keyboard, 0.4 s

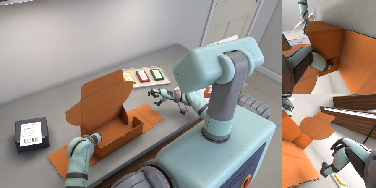R 132 800 934, -79 62 4, -62 -79 3, 32, tips 13 9 91, 13 70 91, 5 37 62. L -135 838 686, -47 69 55, -76 0 -65, 0, tips 9 -31 104, 17 -40 104, 3 -40 104. Base. Camera 1669, 7 63 77, 99 -10 0

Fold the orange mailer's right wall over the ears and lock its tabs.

R> d4 f20 i1 q6 l12 x1
